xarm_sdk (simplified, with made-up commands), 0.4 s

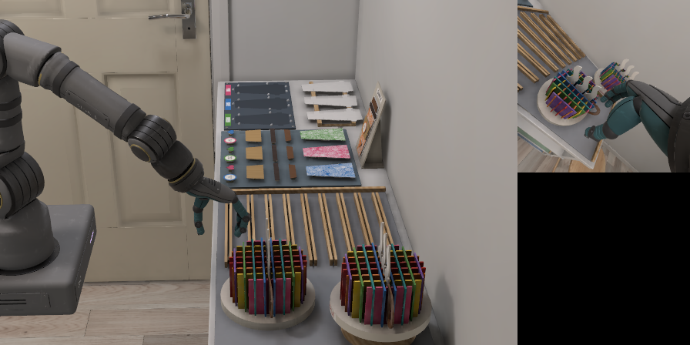R 452 -106 1009, 0 0 -100, 100 1 0, 53, tips 13 6 105, 18 72 105, 3 71 105. Base. Camera 491 -1344 1811, 2 87 -49, 100 -3 0
arm.set_servo_cartesian([452.2, -105.7, 1009.5, 180.0, -0.1, 90.5])
arm.set_gripper_position(556)
arm.move_thumb(12.6, 6.3, 104.6)
arm.move_index(17.5, 71.9, 105.3)
arm.move_middle(3.0, 71.4, 105.5)
base.move(0.0, 0.0, 0.0)

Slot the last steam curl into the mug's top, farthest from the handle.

finish()
